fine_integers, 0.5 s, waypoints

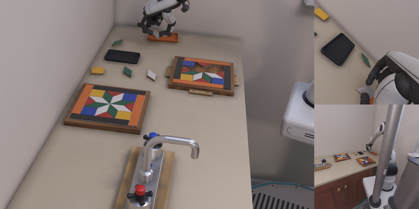R 754 -81 61, 5 -21 -98, 98 19 1, 11, tips 25 45 155, 25 90 157, 9 64 89, -15 60 80, -31 59 72. Base. Camera 167 1438 768, 29 -79 -54, -92 -39 7
75352,-8149,6086,18827,22830,-1948,1097,2455,4464,15474,2506,9023,15696,914,6359,8921,-1455,5994,7993,-3137,5948,7245,0,0,0

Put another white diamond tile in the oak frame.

61354,597,5690,11641,27130,-1206,0,2469,5348,15147,2562,8141,15330,917,6382,8892,-1485,6064,7991,-3052,5887,7211,-29,12,0
